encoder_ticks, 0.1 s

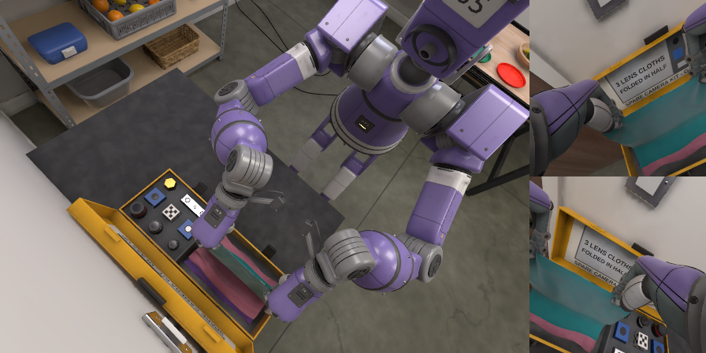R joints 82 21 -42 94 34 -92 44, 606 -73 1020, -1 10 -99, 100 2 0, 0, tips 15 44 123, 22 51 126, 2 46 125, -13 47 122. L joints 80 24 -41 96 33 -93 44, 604 93 1019, 1 -10 -99, -100 -1 0, 0, tips 13 -45 124, 22 -50 126, 3 -51 127, -13 -47 122. Torso joints 449. Base. Camera 718 -11 1663, -44 -13 -89, -64 74 21
2978,2290,1566,3118,2429,999,2548,0,15,44,123,22,51,126,2,46,125,-13,47,122,2959,2316,1586,3143,2426,995,2550,0,13,-45,124,22,-50,126,3,-51,127,-13,-47,122,449,0,0,2048

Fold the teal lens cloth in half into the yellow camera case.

2974,2283,1562,3084,2421,1029,2536,0,20,72,108,19,29,116,5,37,120,-13,47,122,2955,2310,1582,3111,2417,1024,2538,0,19,-76,107,18,-29,115,5,-38,120,-13,-46,122,449,0,0,2048
